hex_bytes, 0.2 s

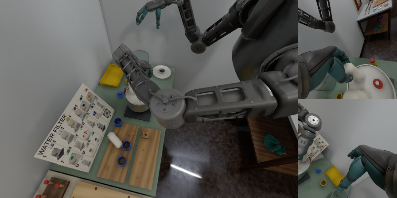R 10 384 774, -25 97 -4, -95 -25 -16, 96, tips 15 -12 123, 21 106 124, 4 106 125, -13 107 122. L -6 579 548, 1 100 0, -85 1 -53, 38, tips 14 -20 124, 24 -73 125, 6 -73 125, -10 -43 55. Base. Camera 1638, 3 82 57, 100 -3 0

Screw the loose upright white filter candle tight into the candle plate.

8008008008008008000008008008008008008008008008008008008007F47FA7F38077F3C85C2F800800800800800800800800800800800800800800800
